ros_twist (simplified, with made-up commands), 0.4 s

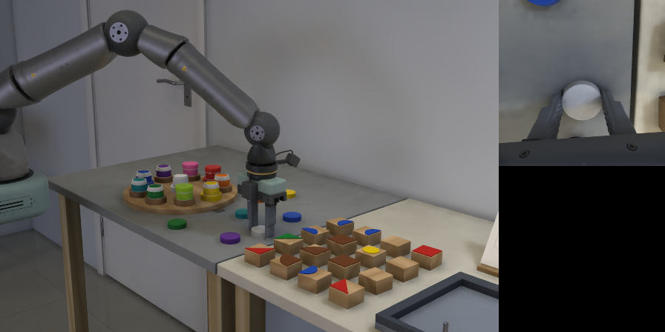R 426 -513 14, 0 0 -100, 0 -100 0, 43. Camera -478 -1511 522, 63 73 -26, 75 -66 0

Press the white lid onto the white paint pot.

twist: {linear: {x: 0.001, y: 0.012, z: 0.135}, angular: {x: 0.00, y: 0.00, z: 0.00}}
gripper: {position: 0.032}
